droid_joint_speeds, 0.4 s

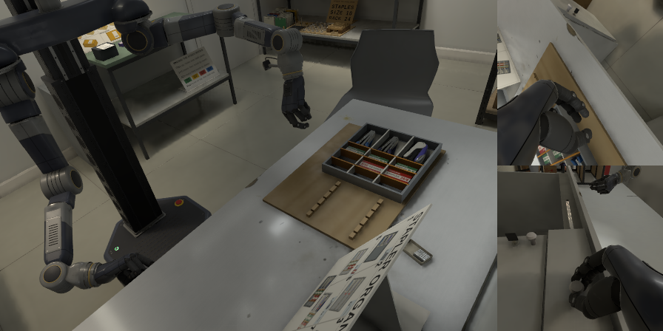R joints 21 22 11 49 84 -76 -159, 590 -226 685, 85 24 -47, -1 90 44, 10, tips 15 34 124, 23 61 125, 6 57 125, -11 43 56, -22 42 51. L joints 50 88 -93 56 103 -65 -89, 624 380 855, 31 40 -86, -14 92 38, 16, tips 15 -32 124, 23 -62 126, 6 -62 126, -10 -40 66, -22 -39 59. Torso joints 492. Base. Camera 1182 -320 1397, -62 49 -61, 71 69 -16

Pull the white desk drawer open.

[0.06, -0.42, 0.04, 0.51, 0.01, -0.15, 0.09, 1.00, 0.000, 0.000, 0.000, 0.000, 0.000, 0.000, 0.000, 0.000, 0.000, 0.000, 0.000, 0.000, 0.000, 0.000, 0.000, 0.00, 0.00, 0.00, 0.01, 0.00, 0.00, 0.00, 0.84, 0.000, 0.000, 0.000, 0.000, 0.000, 0.000, 0.000, 0.000, 0.000, 0.000, 0.000, 0.000, 0.000, 0.000, 0.000, 0.000, 0.000, 0.000, 0.000]
